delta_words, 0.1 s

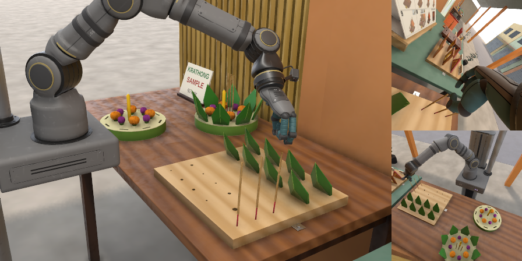R 181 337 796, 1 100 -7, 20 -7 -98, 7, tips 15 26 90, 15 53 92, 5 37 62. Base. Camera 507, 0 36 93, 100 0 0

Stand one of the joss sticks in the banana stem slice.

R right 1 near 1 ccw 14 open 1t500499500i500500500m500500500 B500500500
